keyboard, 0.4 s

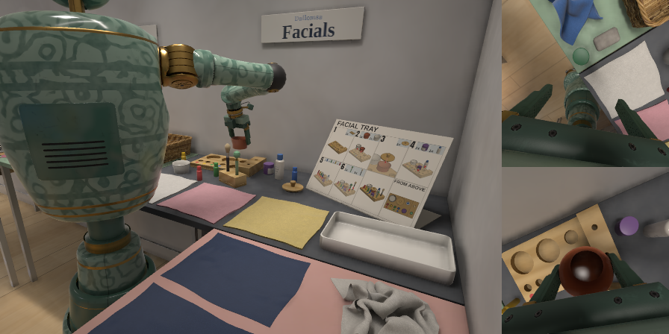R -44 304 1315, 17 97 19, 78 -1 -63, 78. L -567 220 1086, 0 100 0, 96 0 27, 110. Base. Camera 448, 0 31 95, 100 -1 0

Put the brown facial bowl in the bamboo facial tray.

R> a32 f12 w58 q5 x5
